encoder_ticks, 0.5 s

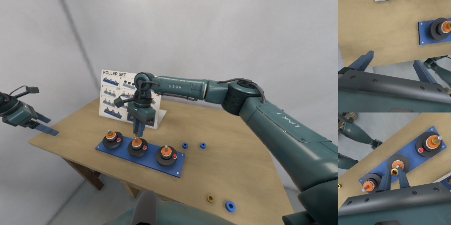R joints 90 9 -88 76 -72 83 -65, 449 64 139, -23 27 -94, 76 65 0, 20. L joints 109 66 -114 74 -67 71 -44, 537 438 146, 23 -25 -94, -74 -68 0, 110. Torso joints 329. Base. Camera 115 -13 490, 78 -12 -61, -16 -99 0
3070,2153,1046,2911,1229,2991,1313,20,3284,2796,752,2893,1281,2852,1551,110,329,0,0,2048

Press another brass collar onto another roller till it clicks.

3064,2120,1038,2881,1229,2985,1291,0,3286,2796,752,2892,1282,2855,1551,110,328,0,0,2048
